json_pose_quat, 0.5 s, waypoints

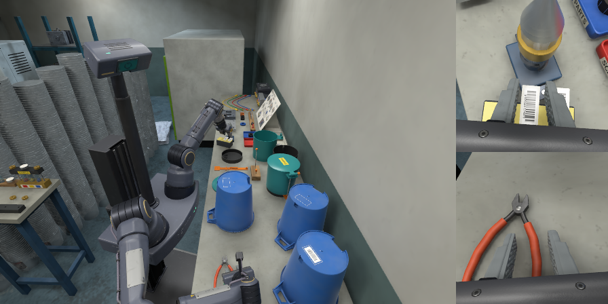R 428 -152 28, -39 61 -69, 85 53 -1, 36. L 105 870 83, 10 57 -82, 99 -17 0, 29. Base. Camera 546 -633 908, -23 81 -54, 96 28 0
{"right": {"position": [0.428, -0.152, 0.028], "rotation": [0.349, -0.445, -0.803, -0.188], "gripper": 0.036}, "left": {"position": [0.105, 0.870, 0.083], "rotation": [0.193, -0.728, -0.616, -0.232], "gripper": 0.029}, "base": [0.000, 0.000, 0.000]}

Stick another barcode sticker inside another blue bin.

{"left": {"position": [0.105, 0.869, 0.061], "rotation": [0.192, -0.727, -0.617, -0.231]}}
